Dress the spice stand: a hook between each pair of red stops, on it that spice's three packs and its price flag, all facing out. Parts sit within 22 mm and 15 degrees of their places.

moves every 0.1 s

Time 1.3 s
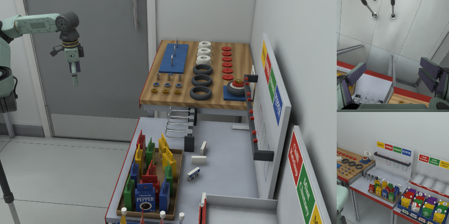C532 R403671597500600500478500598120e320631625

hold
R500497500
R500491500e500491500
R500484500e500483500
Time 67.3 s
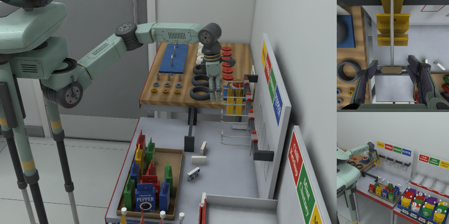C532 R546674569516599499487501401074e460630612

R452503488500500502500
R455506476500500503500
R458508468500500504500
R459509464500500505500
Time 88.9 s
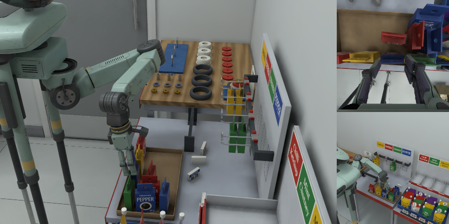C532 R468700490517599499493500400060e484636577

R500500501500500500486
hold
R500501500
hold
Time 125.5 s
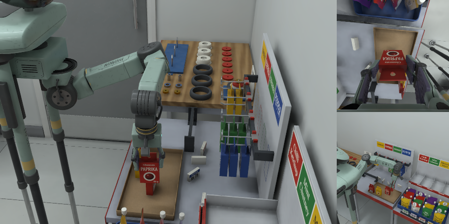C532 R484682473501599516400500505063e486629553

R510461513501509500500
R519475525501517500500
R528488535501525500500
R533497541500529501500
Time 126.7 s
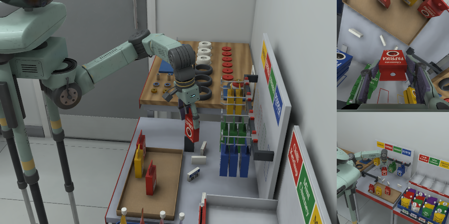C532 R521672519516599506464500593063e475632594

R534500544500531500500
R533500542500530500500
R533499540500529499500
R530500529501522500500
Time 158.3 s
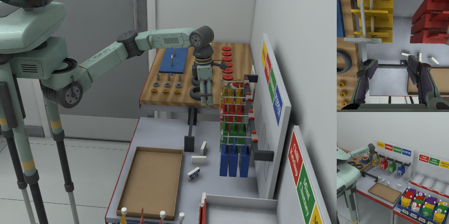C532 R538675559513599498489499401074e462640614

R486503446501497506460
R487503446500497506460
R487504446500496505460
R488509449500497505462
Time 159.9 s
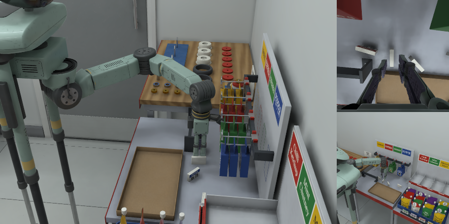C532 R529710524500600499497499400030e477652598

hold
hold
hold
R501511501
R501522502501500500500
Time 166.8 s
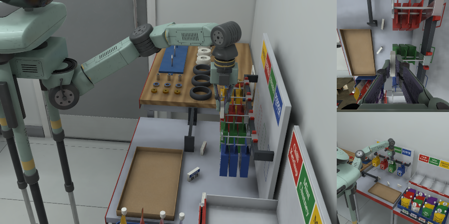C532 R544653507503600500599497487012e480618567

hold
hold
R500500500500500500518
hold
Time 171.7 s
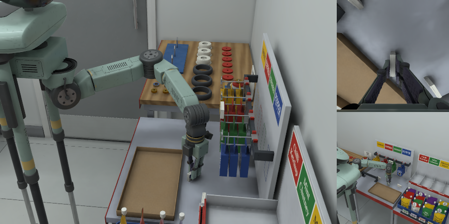C532 R522721504500600500568500427012e484650585

hold
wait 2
R500489500
R500476500
R501462500
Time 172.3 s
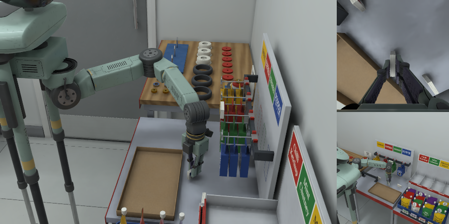C532 R522716504500600500568500427012e484648585

R500455500
R500450500
R500449500
R501449500
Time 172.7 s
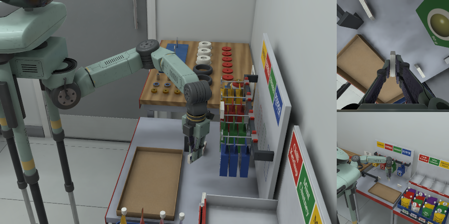C532 R522697504500600500568500427012e482638585

R501450500
R500450500e495480494
R500451500e496482493
R500450498500504500500
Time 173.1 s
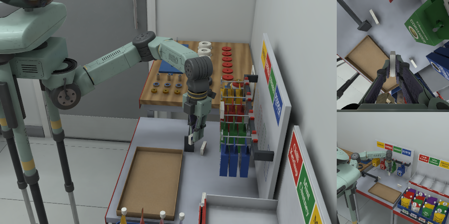C532 R523676504500600500568500427012e480629582

R501452497500511500500
R502457493500522500500
R504466491501532500500
R505476489501538500500
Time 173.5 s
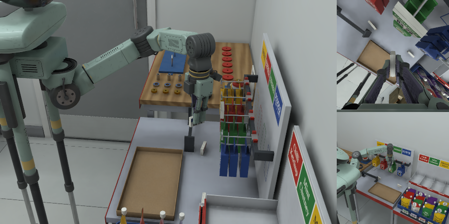C532 R523658501500600500545500411012e480623576

R505482489501539500500
R505487489501539500500
R505488488500540500500
R504491488500540500500
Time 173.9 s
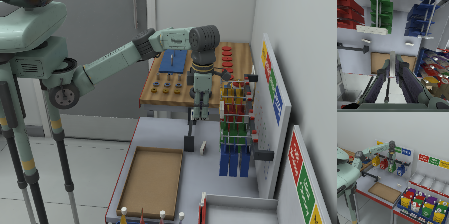C532 R525652497500600501491501400012e482623568

R504493489501540500500
R505493489501540500500
R505493488500540500500
R505493488500539499500
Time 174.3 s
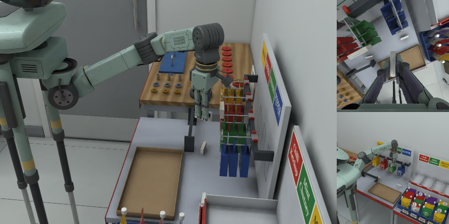C532 R527649492500600501439501421012e483624561

R504493489500540499500
R505493489500540499500
R506493488500539499500
R509493488500540499500
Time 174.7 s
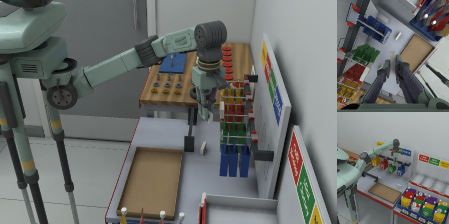C532 R529646487502600501406502466012e484624555

R511494488500538499500
R516496490500531500500
R520498491500522500500
R520502490500511499500
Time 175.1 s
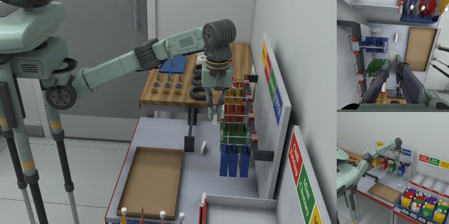C532 R535644483502600500400502510012e484623546

R517505487500504499500
R510505489
R504503493
hold
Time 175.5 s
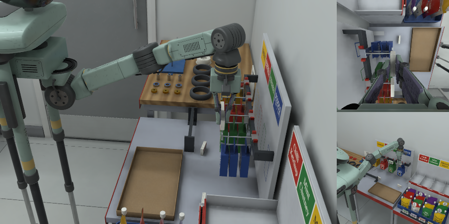C532 R540645479502600500401502513012e484624538

R500500499
hold
hold
hold
R500507496500500499500
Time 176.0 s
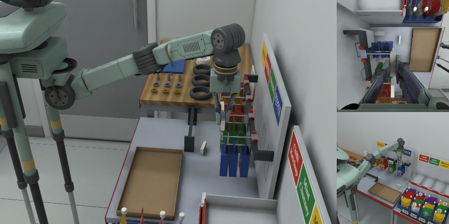C532 R540645478502600500401502513012e484624538

R500512493
R501511493
R501505496
R499502498
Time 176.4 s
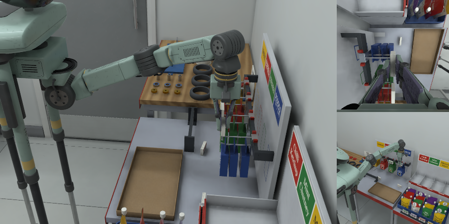C532 R540649476503600500401503513012e484626538

R498502500
R497502500
R498502500
R499501500
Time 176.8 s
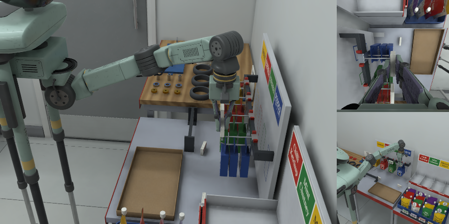C532 R540650476504600500401504513012e485626539

R500501500
R501501500
R502501500
R501502500
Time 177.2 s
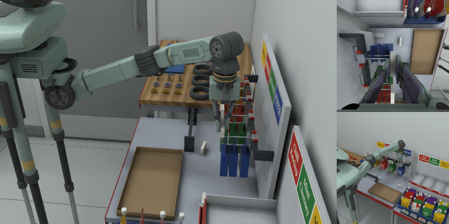C532 R540650476503600500401503513012e485626539

R500503500
R499505500
R500506500
R500506500
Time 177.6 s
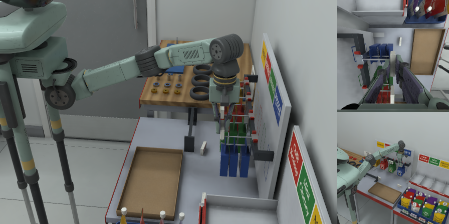C532 R540652476503600500401503513012e485627540

R500506500
R500504500
hold
hold
hold
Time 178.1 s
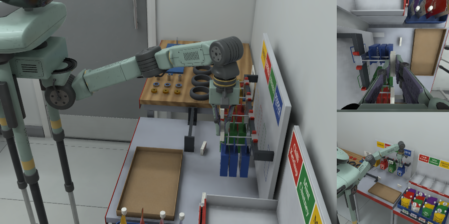C532 R540653476503600500401503513012e486628541

R500501500500500500518
hold
hold
hold
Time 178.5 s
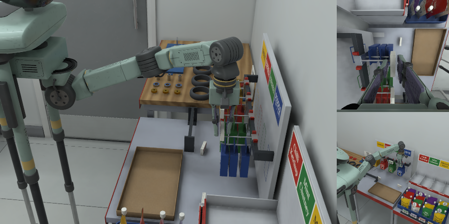C532 R540654476503600500401503513027e486628541

hold
hold
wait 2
R500488500
R498477500
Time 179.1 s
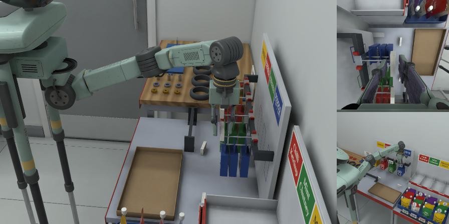C532 R540652476503600500401503513030e485627540

R489471501
R480476503
R470490503
R467508502499500500500
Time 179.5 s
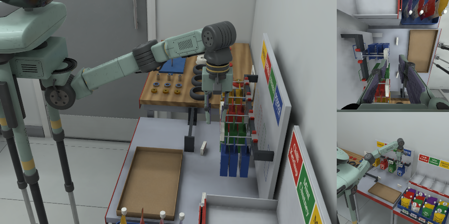C532 R533643477504600499401504513030e483623543

R475530499498501499500
R489545496497501499500
R497554493497501499500e507521522
R501556492496501499500e506520518
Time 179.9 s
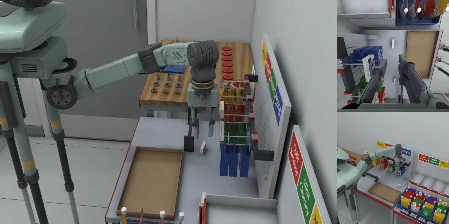C532 R526659475506600496401507514030e487630554

R502557492496502499500
R503556492496502499500
R503555492496502498500
R503556492496502498500
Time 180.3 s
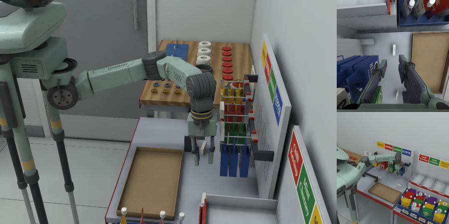C532 R527683472508599491402510516030e489641560

R503554492496501498500
R502555492497501498500
R501548495498501498500
R501536497
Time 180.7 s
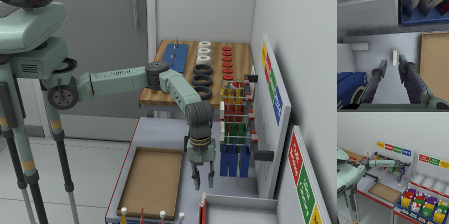C532 R528704469511599487402513517030e491652562

R501521499
R501509500499500500500
hold
hold
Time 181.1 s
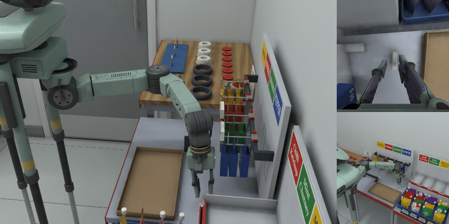C532 R528710469511598486402513517030e491656562

hold
hold
R499510500506500497500
R499520501511499494500
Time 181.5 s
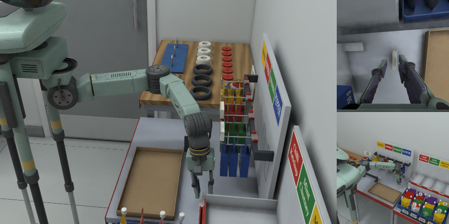C532 R528712469513599491403515518030e491655561

R499527501510499494500
R500526501505500497500
R500517501
hold
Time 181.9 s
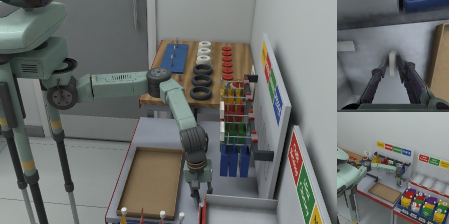C532 R528721469517598498403517519030e492657557

R500500499
R500500500500500500480
hold
hold
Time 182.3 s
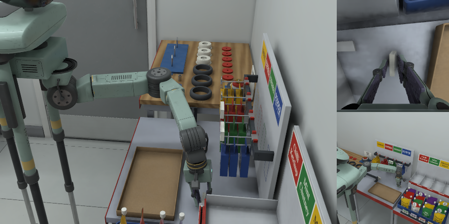C532 R528721469517598498403517519023e492657557

R500500500
hold
hold
hold
R500501500500500500497
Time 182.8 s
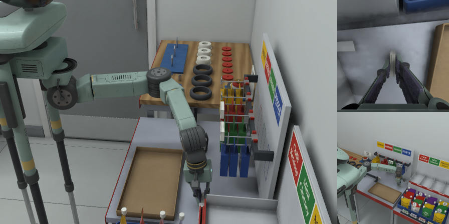C532 R528721469517598497403517519012e492657557

hold
hold
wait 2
R500489500
R499476500
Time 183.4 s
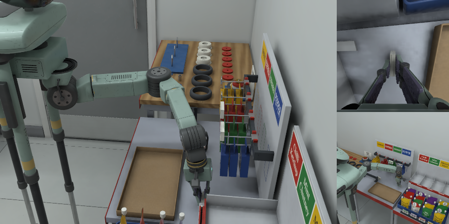C532 R528718469517598497403518519012e492656558

R497462500
R494455500e498480500
R484452502e497478503
R474455504501499500500e496478506
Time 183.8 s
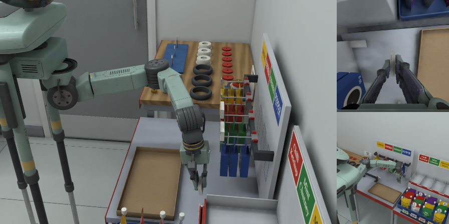C532 R523700470517598497403518519012e491648558

R470462511501493500500
R473468519500485501500
R485474529500475502500
R496476537500466503500
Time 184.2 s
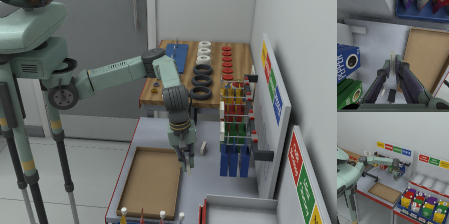C532 R515687479517599502402517494012e488640565

R505478541500461503500
R508479542500459503500
R509480542499459503500
R509480541499460502500
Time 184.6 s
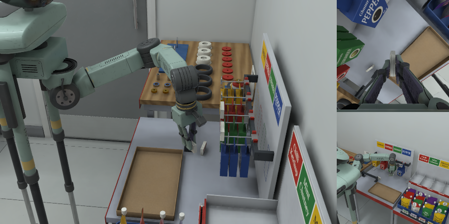C532 R518679496510599508420512441012e484634574

R509480540499461502500
R509479540498460502500
R509480541498460502500
R509480541498460501500
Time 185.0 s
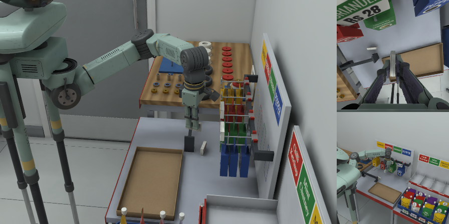C532 R521670513502600508464509407012e479628584

R509480540498461501500
R509480540498461501500e485491520
R509480540498461500500e484491519
R509480540498460499500
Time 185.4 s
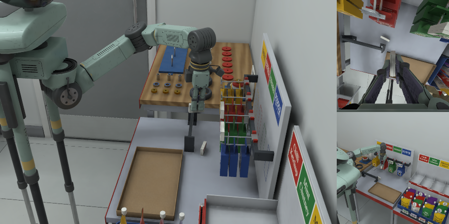C532 R525662529498600505519505402012e472624593

R509479540498460499500
R509479541498460499500
R509480541498460499500
R510480541499460499500
